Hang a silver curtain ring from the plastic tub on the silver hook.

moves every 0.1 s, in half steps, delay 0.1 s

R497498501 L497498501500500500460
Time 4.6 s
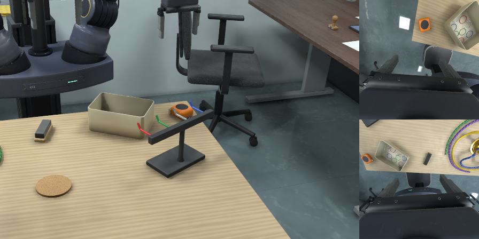C529 R425612578500600500411500454110e355558612 L509635637500600500411500454110e466556699

L495502493500496500460
L488506480500490500460
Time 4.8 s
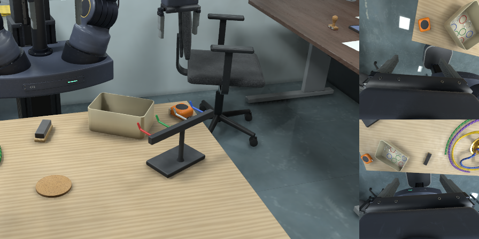C529 R425612578500600500411500454110e355558612 L509635637500600500411500454110e466556699

L480514465500482500500
L473520448500474500500
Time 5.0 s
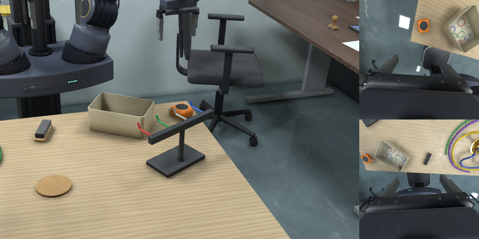C529 R425612578500600500411500454110e355558611 L507637634500600500414500450107e467556698

L469524438500468500460
L467524433498466499460
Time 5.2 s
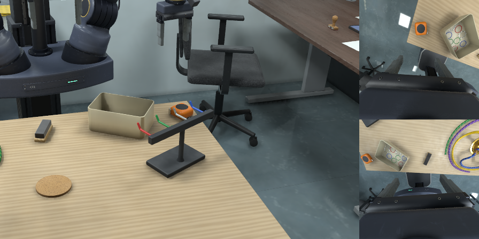C529 R425612578500600500411500454110e355558612 L504639627499600501420500440078e469557694

L466524432498466499460
L464526431500464500460
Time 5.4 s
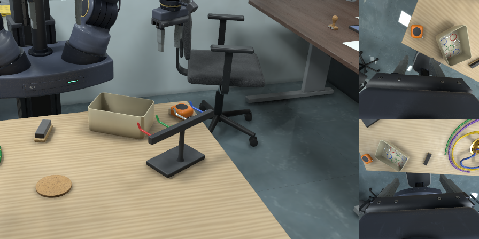C529 R425612578500600500411500454110e355558612 L501642620500600500428500430049e471558689

L466526432500464500472
L466526432498466499500
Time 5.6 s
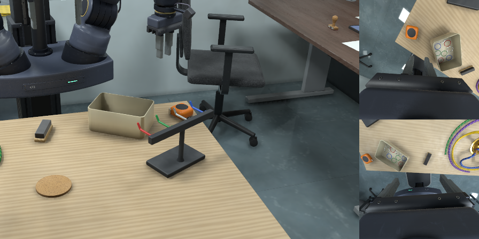C529 R425612578500600500411500454110e355558612 L497645612500600501439500421020e473559683

L467526438498466499500
L471526444498464499500
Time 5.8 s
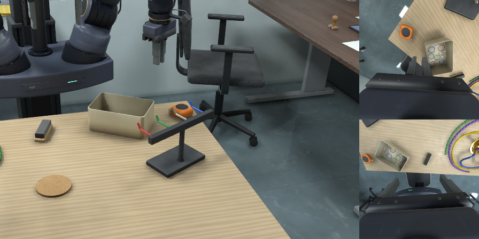C529 R425612578500600500411500454110e355558612 L494648604500600500449500414014e473560676

L478524452498464499500
L480524460500466500500
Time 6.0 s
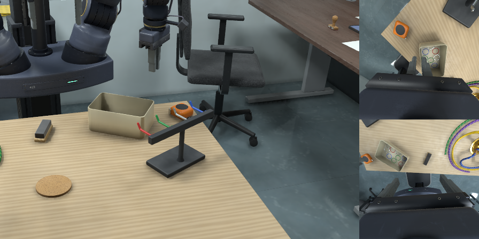C529 R425612578500600500411500454110e355558612 L491651599500600500462501408014e474562670

L478530457499472502500
L474542450497482501500
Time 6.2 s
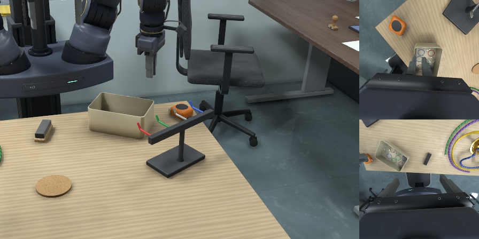C529 R425612578500600500411500454110e355558612 L489654594500600501473501404014e473563665

L474556450498492499500
L477566454
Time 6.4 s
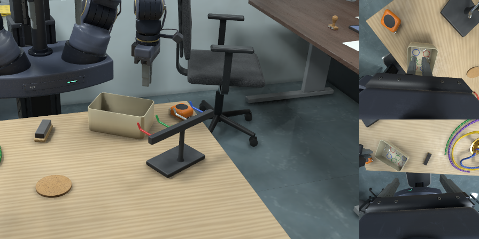C529 R425612578500600500411500454110e355558612 L486660588500600500479500402014e473566659

L484560467
L490546481500500500500
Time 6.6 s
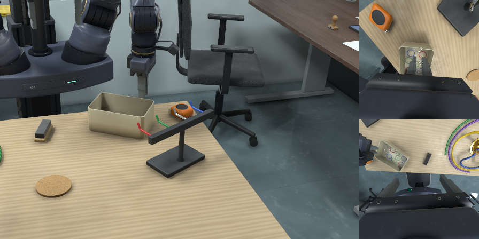C529 R425612578500600500411500454110e355558612 L484667583500600500479500402014e473569652

L495524493
hold
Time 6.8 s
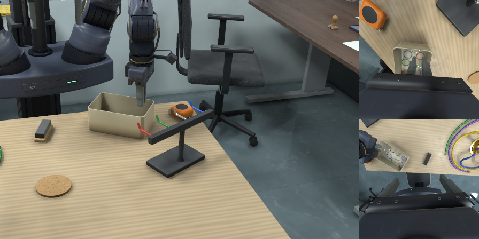C529 R425612578500600500411500454110e355558612 L483672581500600501479501402014e473572648

hold
L499498502
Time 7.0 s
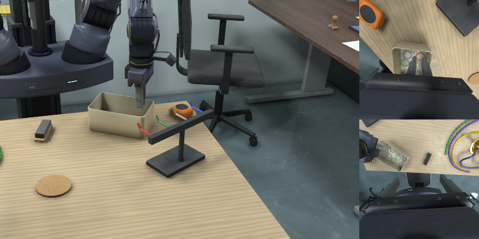C529 R425612578500600500411500454110e355558612 L483672581500600500479500402014e473573648

R499500502
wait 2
L498496504
hold
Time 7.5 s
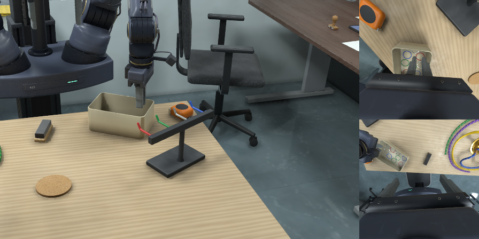C529 R425612578500600500411500454110e355558612 L483672581500600500479500402014e473573648

hold
L499502502
